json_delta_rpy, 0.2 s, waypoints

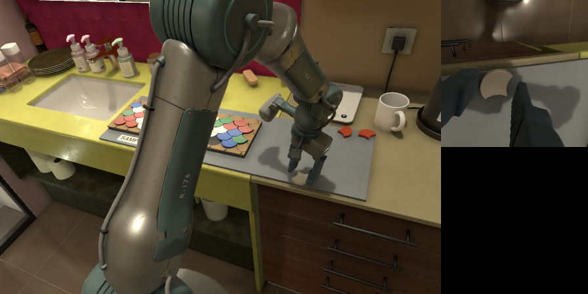R 521 -116 868, 7 17 -98, 35 92 18, 44. Base. Camera -75 -242 1500, 65 37 -67, 40 -91 -12

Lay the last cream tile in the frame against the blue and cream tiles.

{"arm": {"position": {"x": -1.1, "y": 0.3, "z": -13.3}}, "base": {"forward": 0.1, "left": 0.1, "turn_left": 0.0}}
